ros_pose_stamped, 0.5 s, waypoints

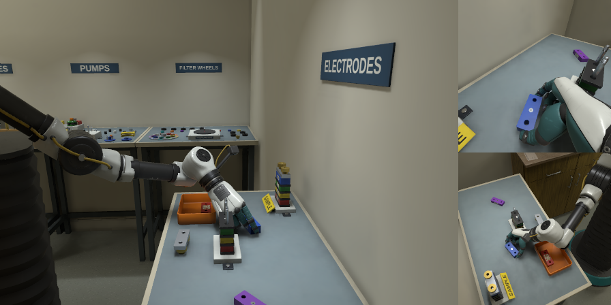R 639 -327 17, 52 -10 -85, -19 -98 0, 46, tips 15 4 124, 15 86 125, 6 44 70, -10 40 63, -21 39 56. Base. Camera 196 -998 432, 48 84 -26, 87 -49 0
pose: {position: {x: 0.6395, y: -0.3271, z: 0.0167}, orientation: {x: 0.956, y: -0.093, z: 0.277, w: 0.027}}
gripper: {position: 0.0457}
thumb: {thumb_x: 0.0150, thumb_y: 0.0043, thumb_z: 0.1244}
index: {index_x: 0.0152, index_y: 0.0861, index_z: 0.1255}
middle: {middle_x: 0.0063, middle_y: 0.0440, middle_z: 0.0704}
ring: {ring_x: -0.0097, ring_y: 0.0402, ring_z: 0.0629}
little: {little_x: -0.0209, little_y: 0.0392, little_z: 0.0563}
base: {forward: 0.0000, left: 0.0000, turn_left: 0.000}

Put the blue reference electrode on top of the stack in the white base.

pose: {position: {x: 0.6387, y: -0.3277, z: 0.0513}, orientation: {x: 0.956, y: -0.093, z: 0.277, w: 0.027}}
gripper: {position: 0.0307}
thumb: {thumb_x: 0.0157, thumb_y: 0.0201, thumb_z: 0.1243}
index: {index_x: 0.0160, index_y: 0.0705, index_z: 0.1243}
middle: {middle_x: 0.0063, middle_y: 0.0440, middle_z: 0.0645}
ring: {ring_x: -0.0096, ring_y: 0.0412, ring_z: 0.0574}
little: {little_x: -0.0207, little_y: 0.0398, little_z: 0.0523}
base: {forward: 0.0000, left: -0.0001, turn_left: 0.000}
